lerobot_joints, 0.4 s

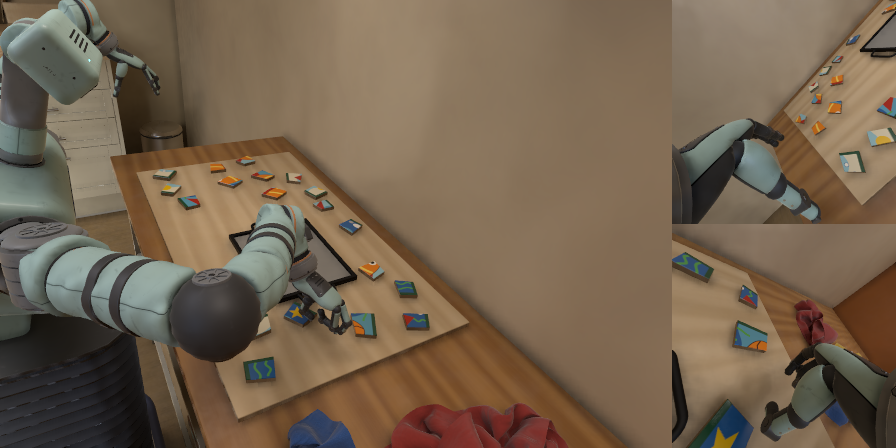R joints 106 87 -90 124 106 -117 164, 504 -341 42, 0 0 -100, 45 -89 0, 26, tips 13 12 94, 13 65 94, 5 37 61. L joints -34 85 95 123 140 -114 63, 345 428 240, 0 0 -100, -100 0 0, 81, tips 13 10 103, 18 -89 104, 3 -89 105. Torso joints 124. Base. Camera 194 -817 627, 46 70 -54, 86 -49 10
{"right_j1.pos": 105.5, "right_j2.pos": 86.9, "right_j3.pos": -90.4, "right_j4.pos": 124.4, "right_j5.pos": 106.0, "right_j6.pos": -117.4, "right_j7.pos": 163.7, "right_grip.pos": 33, "right_thumb_x.pos": 13.0, "right_thumb_y.pos": 12.1, "right_thumb_z.pos": 94.3, "right_index_x.pos": 13.4, "right_index_y.pos": 65.4, "right_index_z.pos": 93.7, "right_middle_x.pos": 4.9, "right_middle_y.pos": 36.9, "right_middle_z.pos": 60.6, "left_j1.pos": -34.0, "left_j2.pos": 84.6, "left_j3.pos": 95.1, "left_j4.pos": 123.2, "left_j5.pos": 140.1, "left_j6.pos": -113.6, "left_j7.pos": 62.8, "left_grip.pos": 100, "left_thumb_x.pos": 12.7, "left_thumb_y.pos": 10.3, "left_thumb_z.pos": 103.3, "left_index_x.pos": 17.8, "left_index_y.pos": -89.0, "left_index_z.pos": 104.3, "left_middle_x.pos": 3.4, "left_middle_y.pos": -89.5, "left_middle_z.pos": 105.3, "t1.pos": 124.0, "forward.pos": 0.0, "left.pos": 0.0, "turn_left.pos": 0.0}

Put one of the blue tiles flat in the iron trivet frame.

{"right_j1.pos": 108.6, "right_j2.pos": 84.4, "right_j3.pos": -91.1, "right_j4.pos": 125.5, "right_j5.pos": 110.3, "right_j6.pos": -121.2, "right_j7.pos": 168.0, "right_grip.pos": 42, "right_thumb_x.pos": 12.8, "right_thumb_y.pos": 8.2, "right_thumb_z.pos": 91.3, "right_index_x.pos": 12.9, "right_index_y.pos": 71.0, "right_index_z.pos": 92.6, "right_middle_x.pos": 4.9, "right_middle_y.pos": 36.9, "right_middle_z.pos": 62.0, "left_j1.pos": -34.0, "left_j2.pos": 84.6, "left_j3.pos": 95.0, "left_j4.pos": 123.2, "left_j5.pos": 140.0, "left_j6.pos": -113.6, "left_j7.pos": 62.7, "left_grip.pos": 100, "left_thumb_x.pos": 12.7, "left_thumb_y.pos": 10.2, "left_thumb_z.pos": 103.3, "left_index_x.pos": 17.8, "left_index_y.pos": -89.0, "left_index_z.pos": 104.3, "left_middle_x.pos": 3.4, "left_middle_y.pos": -89.4, "left_middle_z.pos": 105.3, "t1.pos": 124.0, "forward.pos": 0.0, "left.pos": 0.0, "turn_left.pos": 0.0}
